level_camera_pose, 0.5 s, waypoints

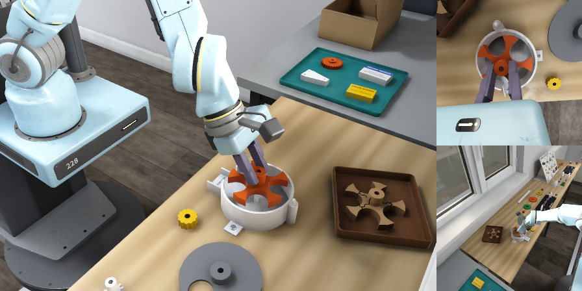R 54 446 466, 41 86 -28, -57 1 -82, 22. Camera 518, 0 64 77, 100 0 0
R513611366541586472443501418022

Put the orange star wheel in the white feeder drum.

R513619366542586472443501418013
